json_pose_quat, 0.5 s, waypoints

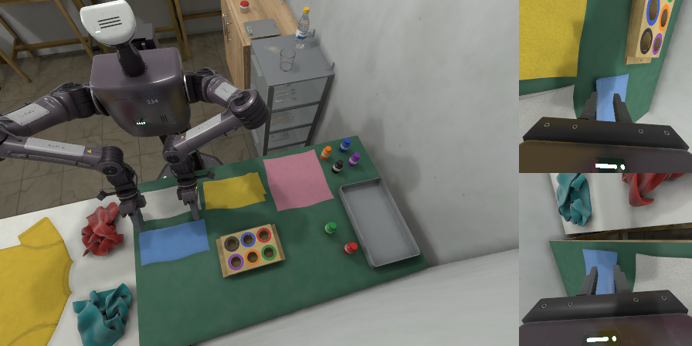R 480 -103 54, 64 3 -76, -76 -3 -65, 28. L 474 104 54, 64 2 -77, 77 3 64, 28. Base. Camera 821 248 996, -45 12 -89, 20 98 3
{"right": {"position": [0.480, -0.103, 0.054], "rotation": [0.249, -0.678, 0.650, -0.236], "gripper": 0.028}, "left": {"position": [0.474, 0.104, 0.054], "rotation": [0.238, 0.653, 0.676, 0.245], "gripper": 0.028}, "base": [0.000, 0.000, 0.000]}

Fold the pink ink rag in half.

{"right": {"position": [0.473, -0.103, 0.097], "rotation": [0.249, -0.677, 0.651, -0.236]}, "left": {"position": [0.467, 0.104, 0.097], "rotation": [0.238, 0.652, 0.677, 0.246]}}
